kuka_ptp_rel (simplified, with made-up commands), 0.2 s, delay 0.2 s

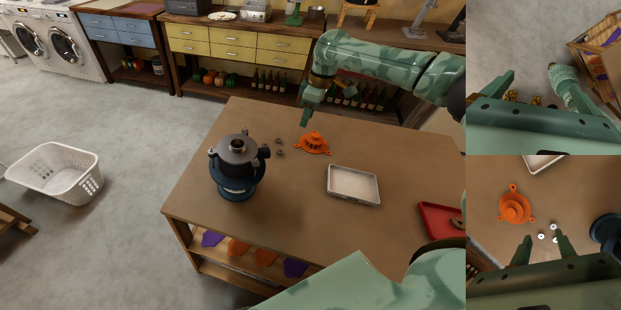R joints 89 62 -89 78 121 -102 13, 507 -450 171, 1 1 -100, -57 82 1, 46. L joints 131 71 -106 104 154 -132 81, 404 402 358, 0 0 -100, 0 -100 0, 110. Torso joints 389. Base. Head -23 48. Camera 121 -31 574, 61 -26 -74, -39 -92 0

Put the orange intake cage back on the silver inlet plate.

R: PTP_REL {A1 -3.38, A2 -3.00, A3 0.79, A4 -11.53, A5 -0.58, A6 4.19, A7 -2.24}
